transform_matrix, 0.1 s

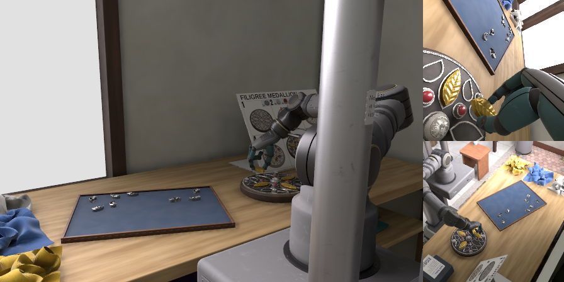R 510 -250 70, 24 -10 -97, 43 90 2, 13, tips 12 21 105, 13 56 105, 5 37 58. Base. Camera -282 471 373, 80 -56 -21, -57 -82 0
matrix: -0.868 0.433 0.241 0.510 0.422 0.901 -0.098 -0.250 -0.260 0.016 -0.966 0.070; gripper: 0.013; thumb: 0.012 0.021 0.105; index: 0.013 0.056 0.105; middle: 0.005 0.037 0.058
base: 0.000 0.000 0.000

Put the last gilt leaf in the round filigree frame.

matrix: -0.928 0.271 0.255 0.518 0.266 0.962 -0.055 -0.279 -0.260 0.017 -0.965 0.059; gripper: 0.000; thumb: 0.012 0.025 0.104; index: 0.013 0.052 0.104
